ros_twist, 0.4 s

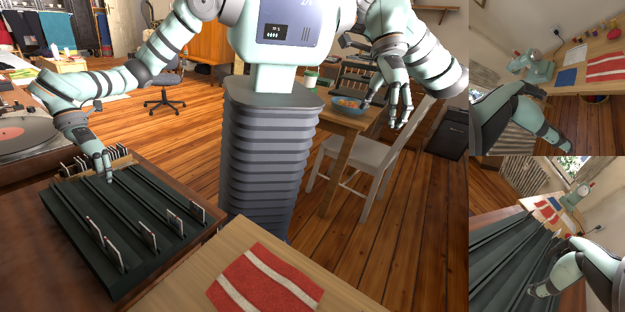R 328 -485 871, 0 0 -100, 73 68 0, 39, tips 13 4 105, 13 74 105, 5 36 62. L 389 113 1060, 0 0 -100, -100 0 0, 81, tips 13 10 103, 18 -89 104, 3 -90 105. Base. Camera 807 -256 1217, -84 15 -52, 13 99 7

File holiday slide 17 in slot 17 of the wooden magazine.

right_twist: {linear: {x: 0.210, y: 0.043, z: 0.011}, angular: {x: 0.00, y: 0.00, z: 0.00}}
right_gripper: {position: 0.039}
right_thumb: {thumb_x: 0.000, thumb_y: 0.000, thumb_z: 0.000}
right_index: {index_x: 0.000, index_y: 0.000, index_z: 0.000}
right_middle: {middle_x: 0.000, middle_y: 0.000, middle_z: 0.000}
left_twist: {linear: {x: 0.000, y: 0.000, z: 0.000}, angular: {x: 0.00, y: 0.00, z: 0.00}}
left_gripper: {position: 0.081}
left_thumb: {thumb_x: 0.000, thumb_y: 0.000, thumb_z: 0.000}
left_index: {index_x: 0.000, index_y: 0.000, index_z: 0.000}
left_middle: {middle_x: 0.000, middle_y: 0.000, middle_z: 0.000}
cmd_vel: {linear: {x: 0.000, y: 0.000}, angular: {z: 0.000}}
